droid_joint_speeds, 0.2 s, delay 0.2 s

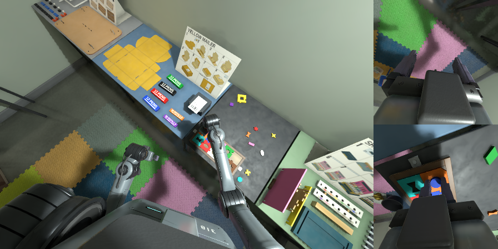R joints 10 -5 -25 83 -6 -94 -27, 450 -40 32, 0 0 -100, 86 -52 0, 27. L joints -41 -3 3 132 -6 -90 1, 200 250 59, 0 0 -100, 0 -100 0, 94. Torso joints 490. Base. Camera 210 15 834, 30 9 -95, 29 -96 0

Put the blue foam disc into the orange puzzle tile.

[0.00, 0.00, 0.00, -0.01, 0.00, 0.01, 0.00, 0.81, 0.00, 0.00, 0.00, 0.00, 0.00, 0.00, 0.00, 0.00, 0.000, 0.000, 0.000, 0.00]
